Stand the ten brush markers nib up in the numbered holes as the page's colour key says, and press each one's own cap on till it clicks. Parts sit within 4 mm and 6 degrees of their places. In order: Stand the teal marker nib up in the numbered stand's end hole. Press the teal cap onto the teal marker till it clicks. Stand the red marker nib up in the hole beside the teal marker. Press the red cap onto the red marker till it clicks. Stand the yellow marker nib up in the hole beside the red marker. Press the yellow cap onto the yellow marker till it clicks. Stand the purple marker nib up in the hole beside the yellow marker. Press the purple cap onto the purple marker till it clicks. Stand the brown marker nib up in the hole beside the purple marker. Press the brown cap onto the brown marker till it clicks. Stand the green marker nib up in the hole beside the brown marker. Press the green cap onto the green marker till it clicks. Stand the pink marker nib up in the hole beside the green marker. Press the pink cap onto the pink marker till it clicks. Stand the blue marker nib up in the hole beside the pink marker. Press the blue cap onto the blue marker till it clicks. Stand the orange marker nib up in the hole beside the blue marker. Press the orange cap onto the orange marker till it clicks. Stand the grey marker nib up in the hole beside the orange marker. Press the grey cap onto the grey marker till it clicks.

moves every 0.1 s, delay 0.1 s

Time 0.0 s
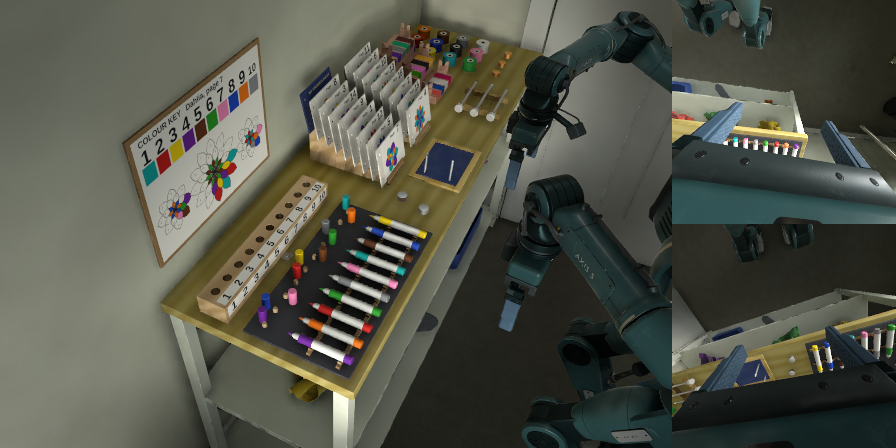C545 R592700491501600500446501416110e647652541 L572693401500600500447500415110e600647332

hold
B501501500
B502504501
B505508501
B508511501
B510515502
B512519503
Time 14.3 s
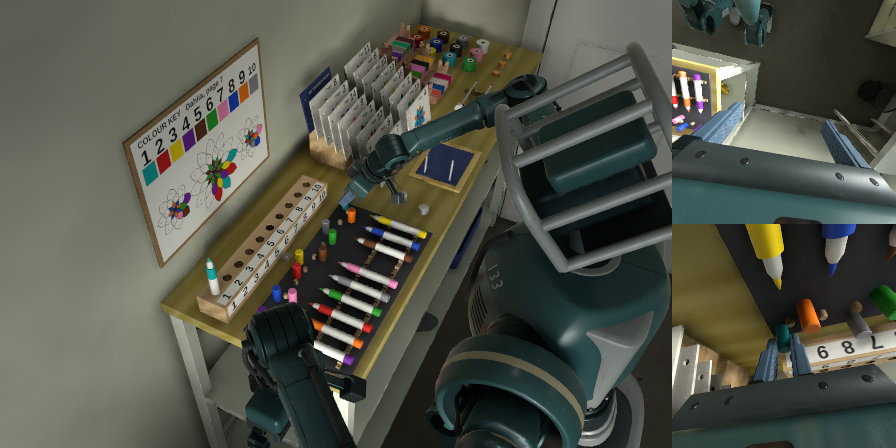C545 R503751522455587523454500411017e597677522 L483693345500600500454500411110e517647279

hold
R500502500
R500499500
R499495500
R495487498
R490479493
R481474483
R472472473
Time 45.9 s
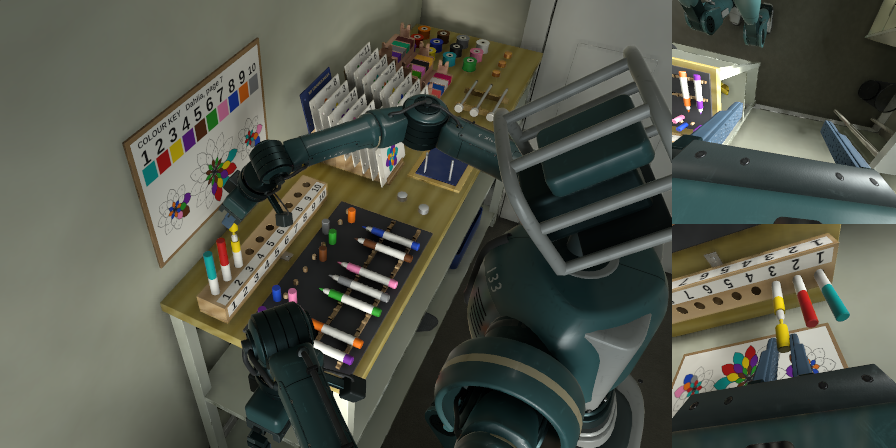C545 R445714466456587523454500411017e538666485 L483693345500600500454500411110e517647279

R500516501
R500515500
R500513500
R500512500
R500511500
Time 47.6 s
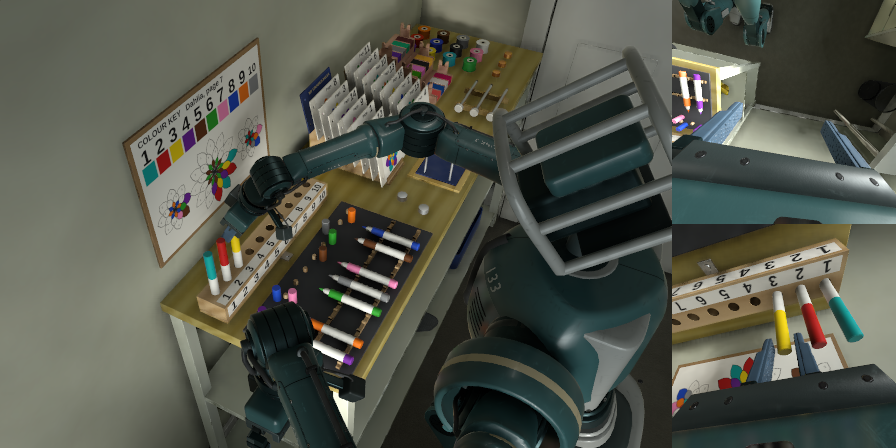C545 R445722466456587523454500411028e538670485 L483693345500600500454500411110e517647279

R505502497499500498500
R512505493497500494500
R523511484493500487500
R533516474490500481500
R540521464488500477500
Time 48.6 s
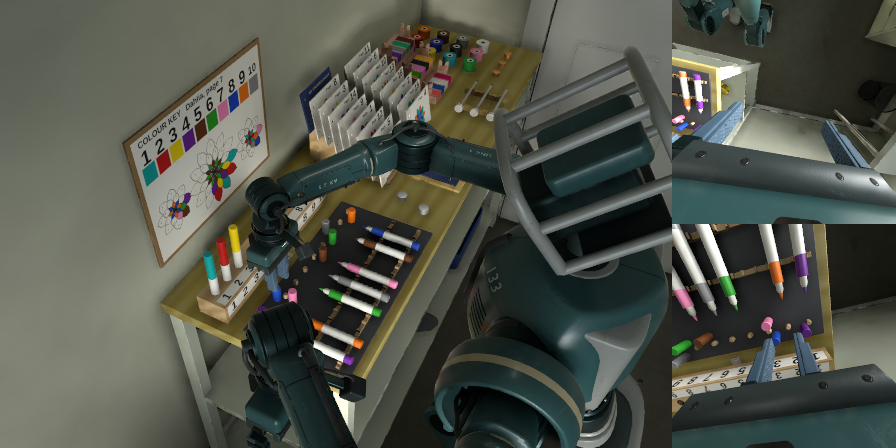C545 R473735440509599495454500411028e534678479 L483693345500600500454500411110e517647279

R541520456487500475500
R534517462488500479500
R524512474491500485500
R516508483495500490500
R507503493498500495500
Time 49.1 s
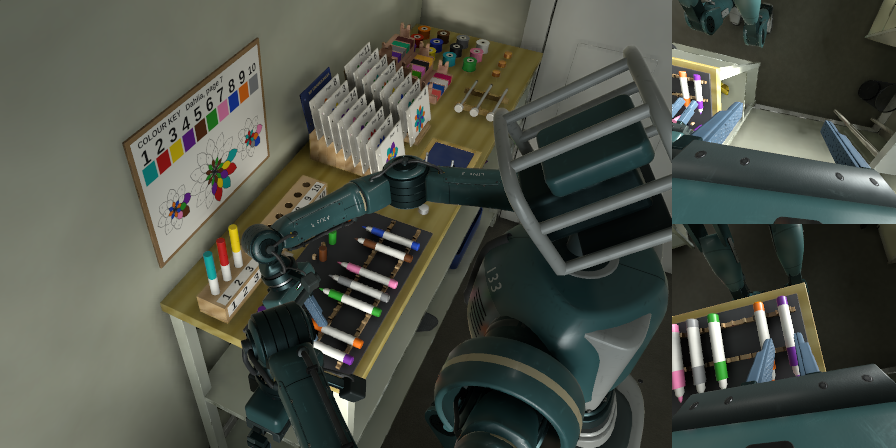C545 R491744420547585475454499411028e531691469 L483693345500600500454500411110e517647279

R502501497
hold
hold
hold
R499507500500499500500
R499514499
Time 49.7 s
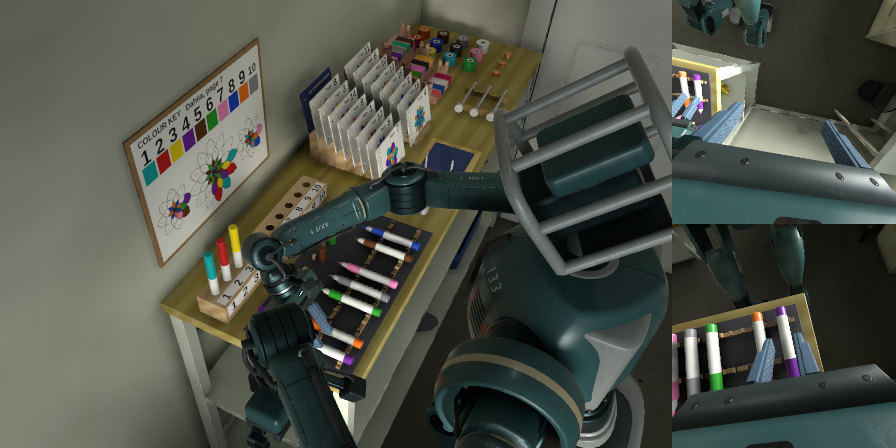C545 R493745418551582473454500411028e531692468 L483693345500600500454500411110e517647279

R499519499
R499519500500500500495
R500514500
R500508499500500500472
R500504500
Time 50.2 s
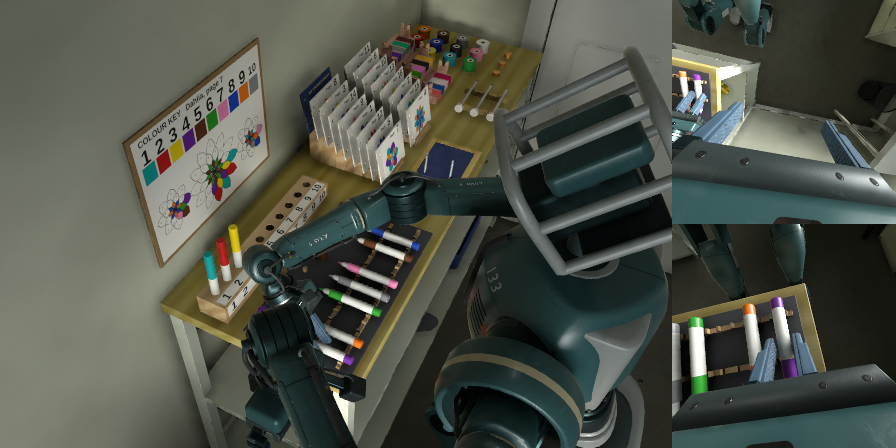C545 R493753417551582474454500411023e531696465 L483693345500600500454500411110e517647279

hold
hold
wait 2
R500502500500500501500
R500497501502500504500
R500490503504500508500
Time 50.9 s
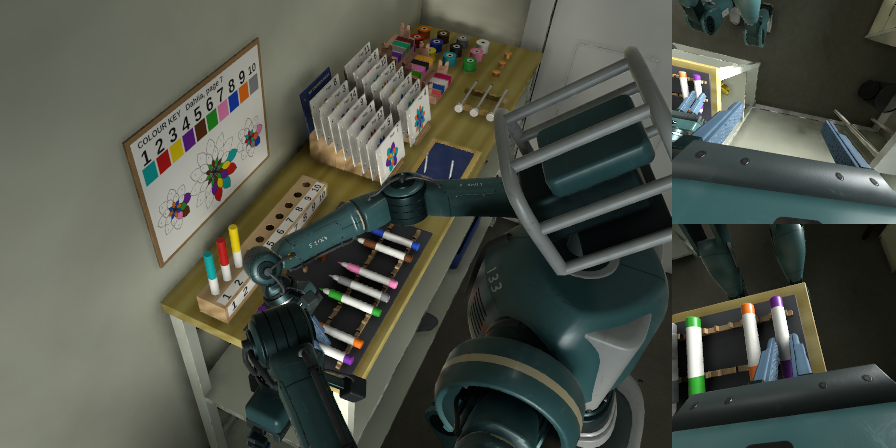C545 R493754417551582474455500411017e531696465 L483693345500600500454500411110e517647279

R499476510508500515500
R497464518511500521500
R489456529513500526500
R480453539515500530500
R469459548516501532500
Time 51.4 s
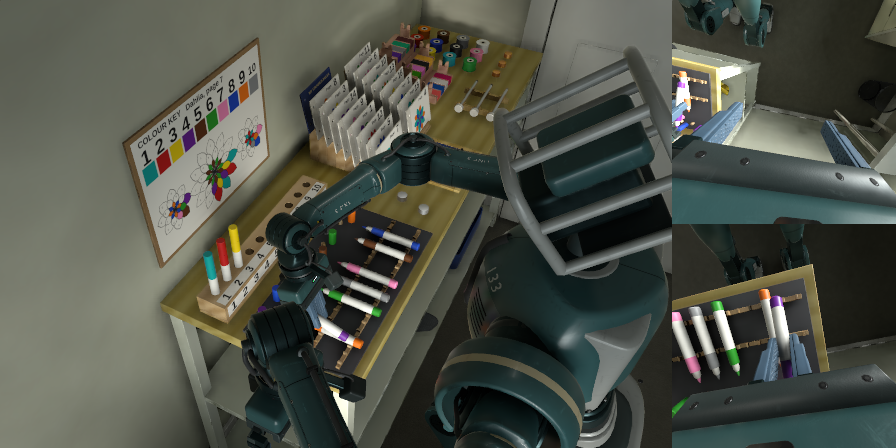C545 R490738427519598490455500411017e535684480 L483693345500600500454500411110e517647279

R461470553516501532500e518466526
R457483556517500532500e518477523
R456492555517500532500e517491521
R457497554517500532500
R457500553516501531500
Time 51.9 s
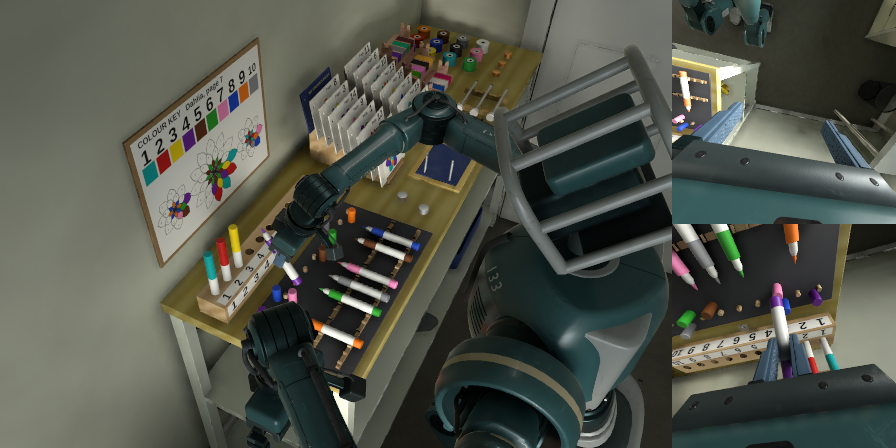C545 R469726455462590519454500411017e544670494 L483693345500600500454500411110e517647279

R460501547515500529500
R465502538513500525500
R475502525509500518500
R484502515506501511500
R492502507503501506500
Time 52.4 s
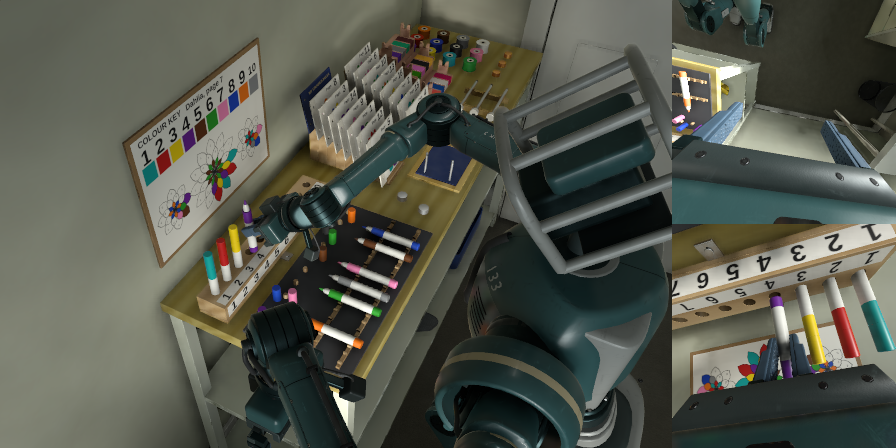C545 R452727474429560536454500411017e548674499 L483693345500600500454500411110e517647279

R497502501501500502500
hold
R500500500
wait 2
R500503500
R500507500
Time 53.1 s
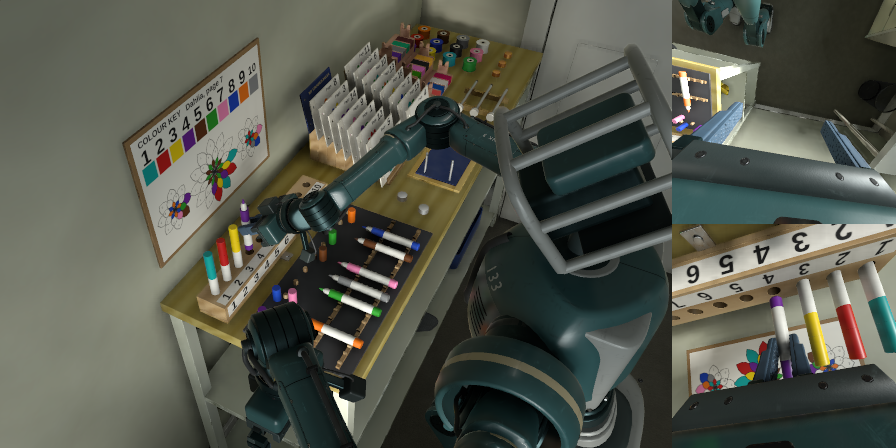C545 R450727475427557538454500411017e548676499 L483693345500600500454500411110e517647279

R500511500
R500513500
R500520500
R500526500
R500523500
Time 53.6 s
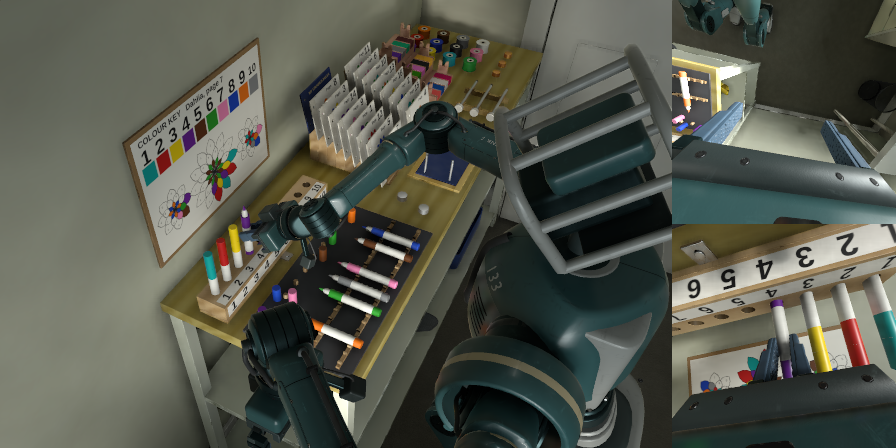C545 R450733475427557538454500411017e547679498 L483693345500600500454500411110e517647279

R500514500500500500511
R500506499
hold
hold
R501500500
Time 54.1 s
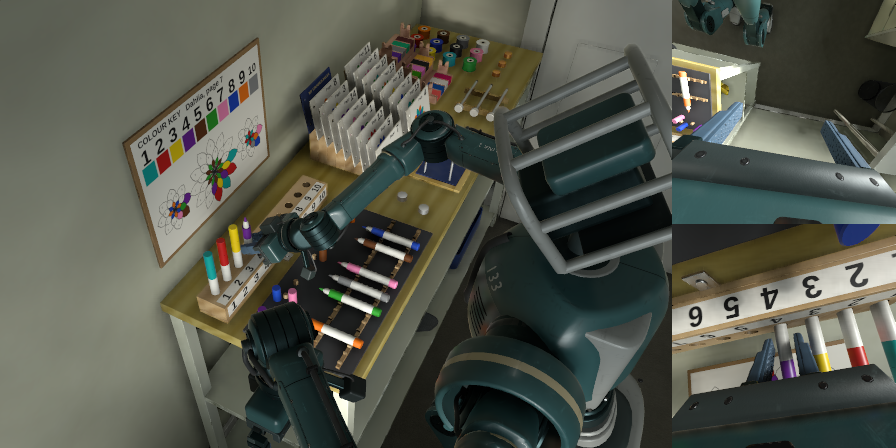C545 R450740475427557538454500411028e547683497 L483693345500600500454500411110e517647279

R505500497
R511501492499500499500
R518502479497499494500
R523503465495498489500
R523504447492496482500
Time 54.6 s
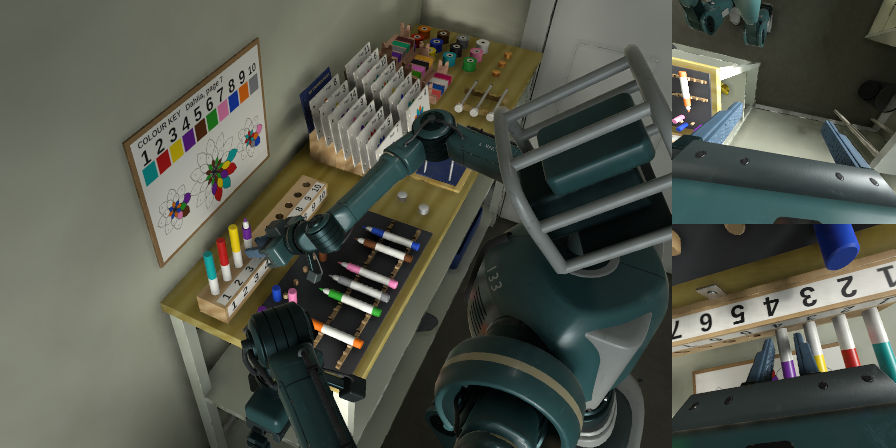C545 R455741471429560536454499411028e547683498 L483693345500600500454500411110e517647279

R520506436489494477500
R510505436490495478500
R502505445493497484500
R497503462496498491500
R496502479
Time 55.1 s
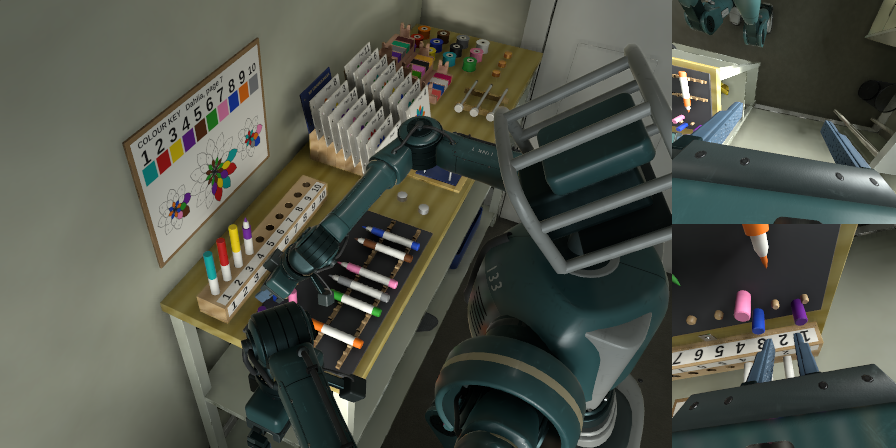C545 R462743442451585521461500408028e538680485 L483693345500600500454500411110e517647279

R496501491
hold
R499499500500500500500
hold
hold
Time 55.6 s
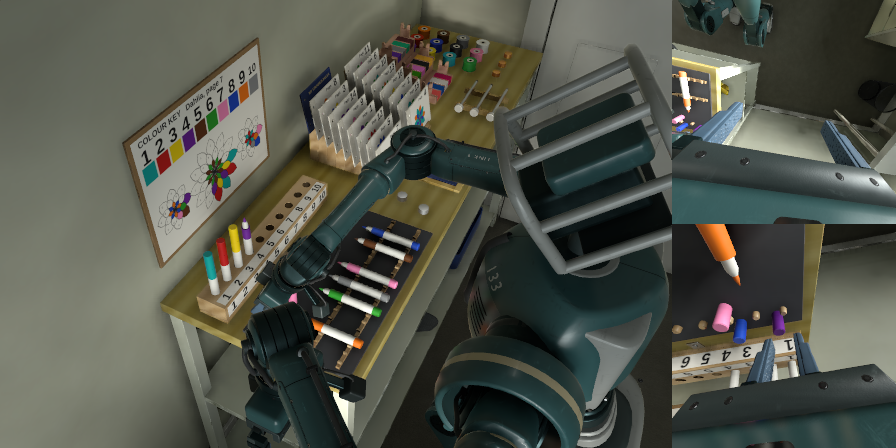C545 R461743436454586519462500408028e535681481 L483693345500600500454500411110e517647279

hold
R500501502
R499502504
R499507504
R499511503
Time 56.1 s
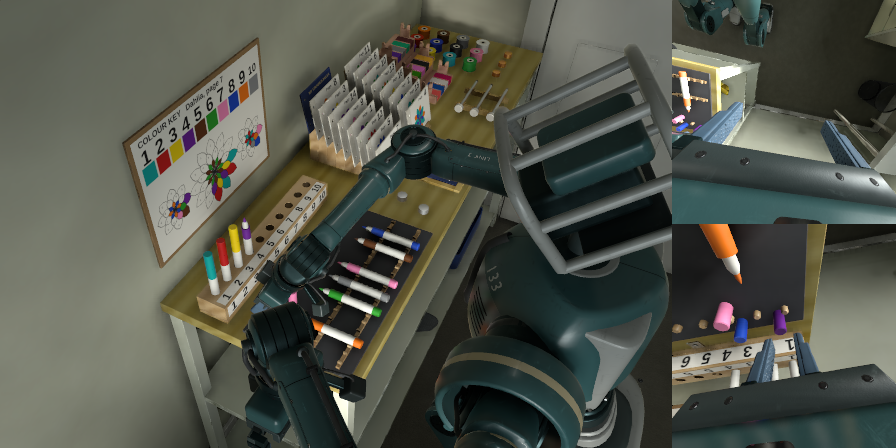C545 R460744437453586519462500408028e535681481 L483693345500600500454500411110e517647279

R500516501
R500518500500500500496
R500514499
R500507500500500500473
R500503500
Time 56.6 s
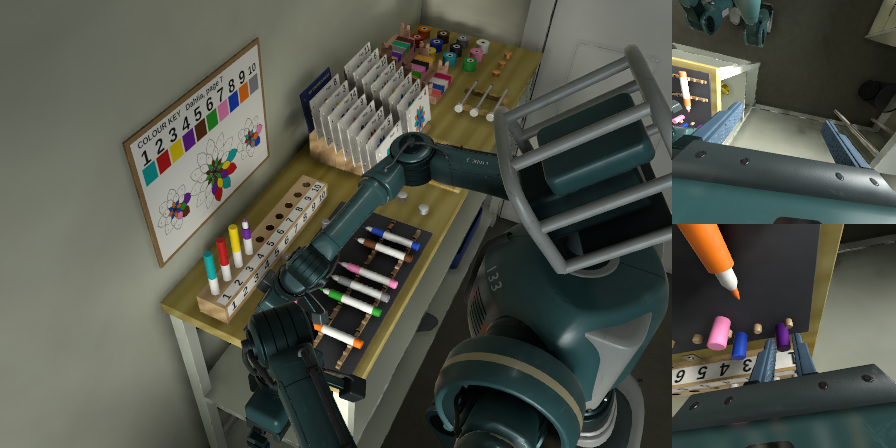C545 R460751437454586519462500408020e535684480 L483693345500600500454500411110e517647279

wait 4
R500501500
R500497500
R501491501
R502479506
R502469512
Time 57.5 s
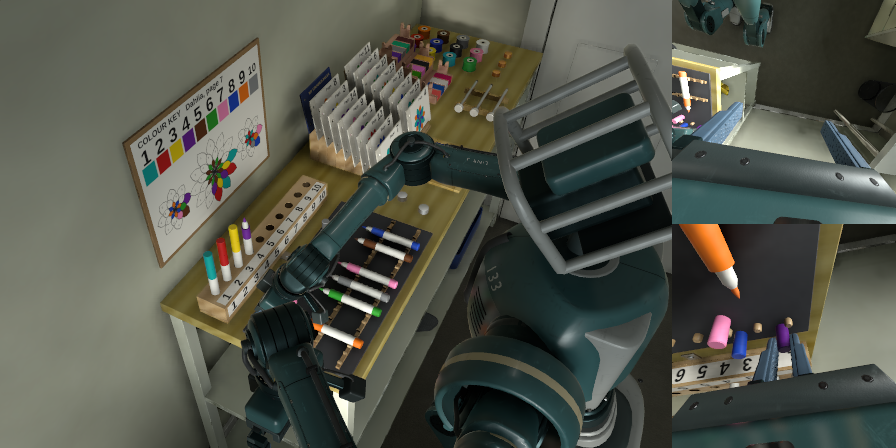C545 R460750437454586519462500408017e535684481 L483693345500600500454500411110e517647279

R500460521
R497455530
R492453538
R488455542
R485459545500501500500
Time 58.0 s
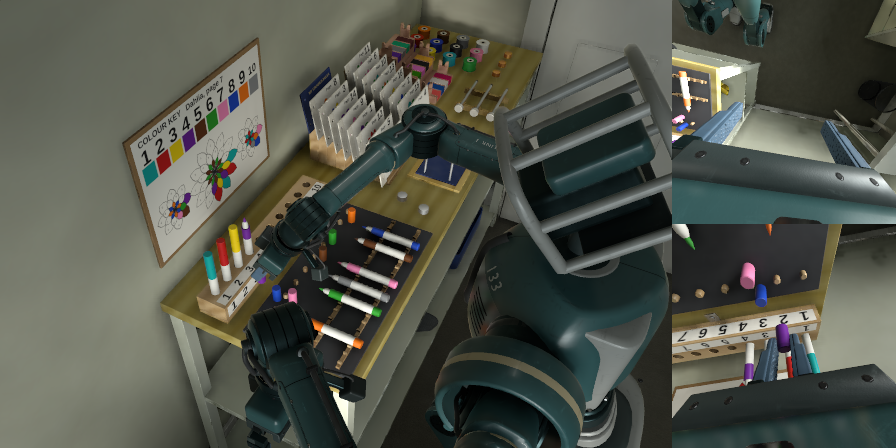C545 R459729450454587519462500408017e540673489 L483693345500600500454500411110e517647279

R484464544500502500500
R485475540500505500500
R488486534500508500500
R491494525501506500500
R494498515
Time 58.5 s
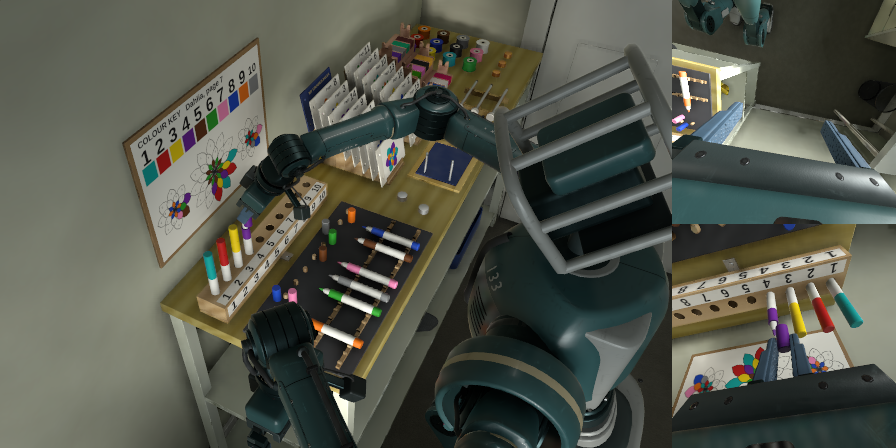C545 R452714471455587522456499410017e544666493 L483693345500600500454500411110e517647279

R497500507
hold
hold
hold
hold
R499504500
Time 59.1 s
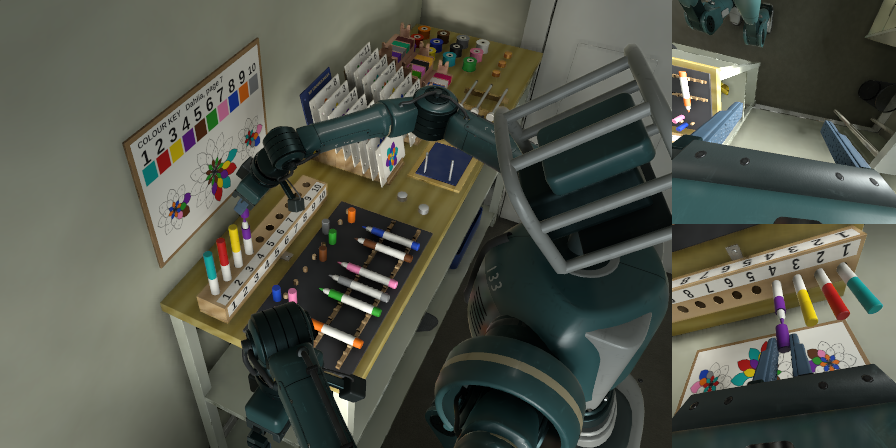C545 R450713475456587523454500411017e544666493 L483693345500600500454500411110e517647279

R499509500
R499514499
R499516499
R499515500
R500512500
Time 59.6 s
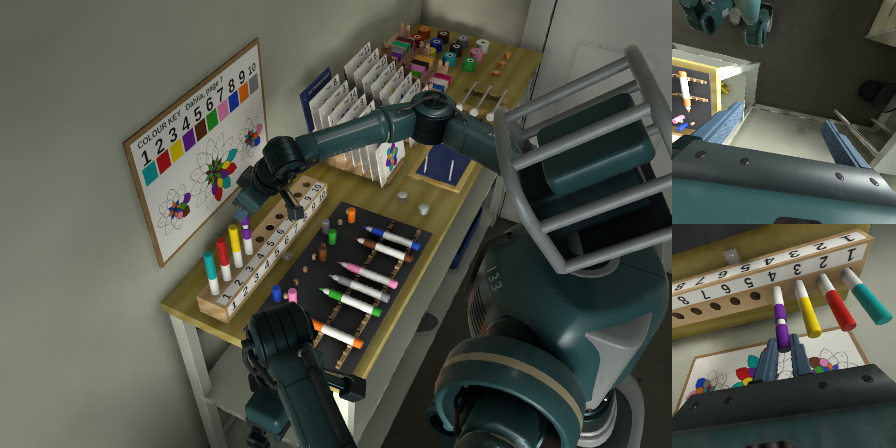C545 R450719475456587523454500411017e543669493 L483693345500600500454500411110e517647279

R500511500
R500510500
R501513500
R501515501
R500515501
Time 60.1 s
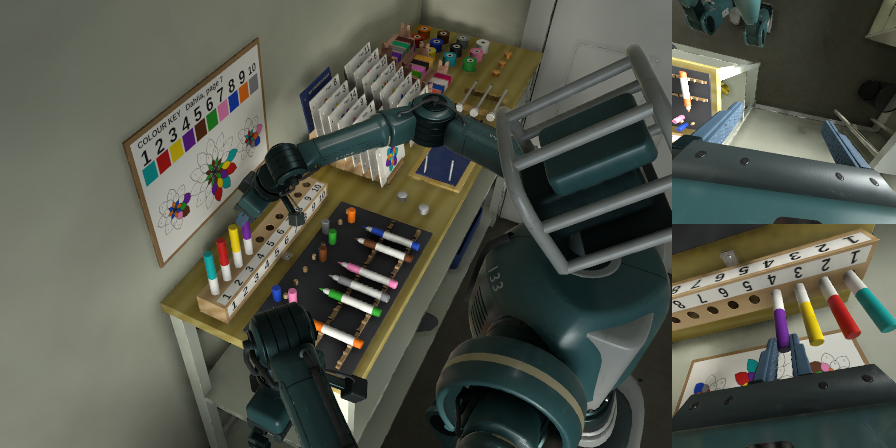C545 R450721475454586524454500411017e543671493 L484693345499600500454500411110e517647279

hold
hold
R501509500
R501504500499500498511
R500502501
R500499501499500499500
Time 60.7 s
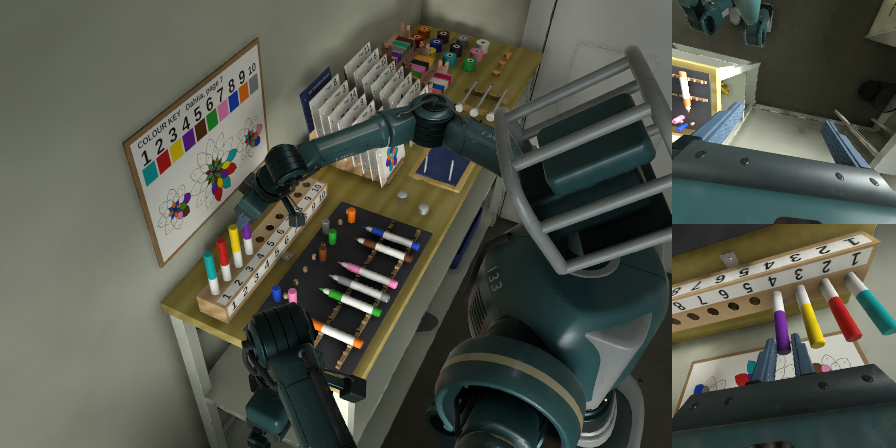C545 R450722475455586523454500411026e543671493 L483694345500600500454500411110e517647279

hold
R501500499
R504502498499500497500
R511504496497500494500
R523508494494500489500
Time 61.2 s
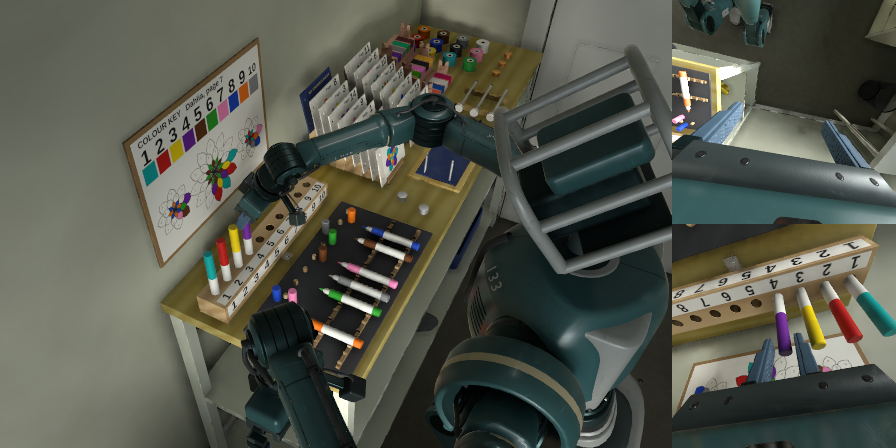C545 R451722475458588522454500411028e543671493 L483693345500600500454500411110e517647279

R535513495492500484500
R548518499489500479500
R557520504488500476500
R562520508487500475500
R564519510487500474500
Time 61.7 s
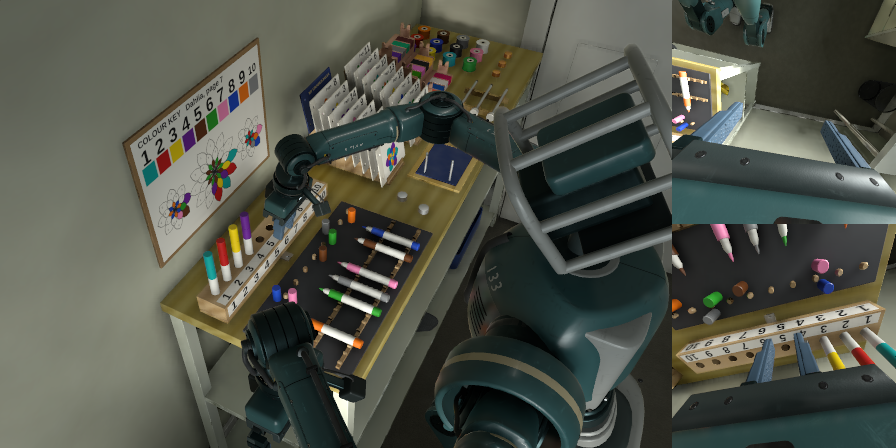C545 R474730474489599506454500411028e548673499 L483693345500600500454500411110e517647279

R565520511487500474500
R565520512487500474500
R565519512487500475500
R564519512487500476500
R558517510489500479500
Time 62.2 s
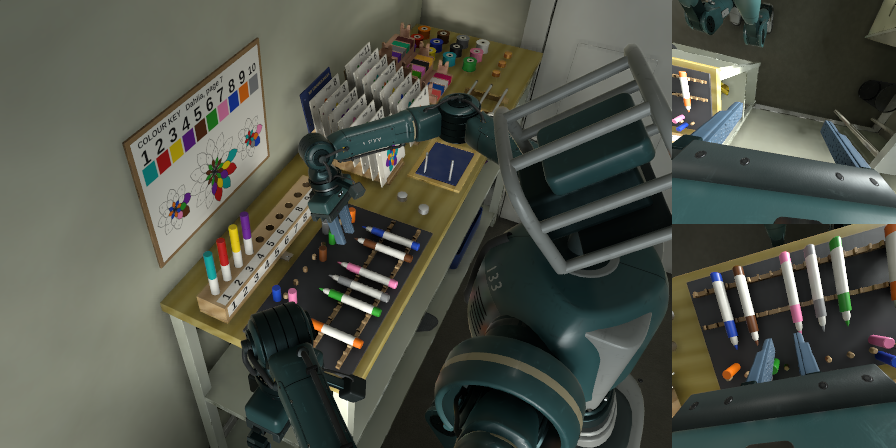C545 R507739480532593483454500411028e560680508 L483693345500600500454500411110e517647279

R550515509492500484500
R536510506495500490500
R522507504498500495500
R510503502
R504501501500500499500
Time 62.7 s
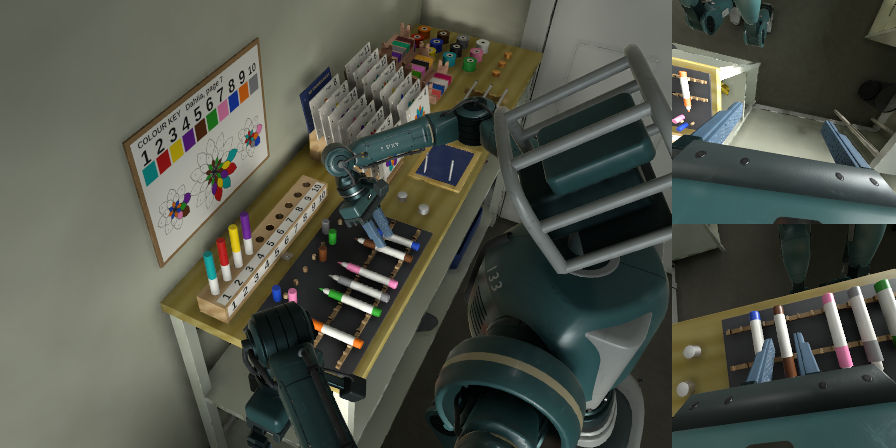C545 R527745483550582473454500411028e571686514 L483693345500600500454500411110e517647279

R500500500
hold
hold
hold
R500507500500499500500
R499514500
